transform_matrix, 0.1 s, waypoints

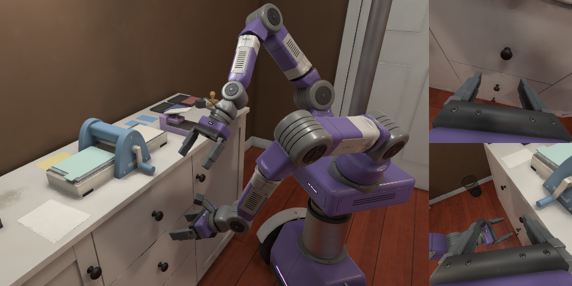R 520 36 884, 65 37 -66, 50 -87 0, 94. L 573 64 661, 66 -56 -50, -65 -76 0, 80. Camera 660 824 1352, -22 -86 -47, -97 25 0
right matrix: 0.577 0.497 0.648 0.520 0.330 -0.868 0.371 0.036 0.747 0.000 -0.665 0.884; gripper: 0.094
left matrix: 0.378 -0.647 0.663 0.573 -0.325 -0.763 -0.559 0.064 0.867 -0.004 -0.498 0.661; gripper: 0.080

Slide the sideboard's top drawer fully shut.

done
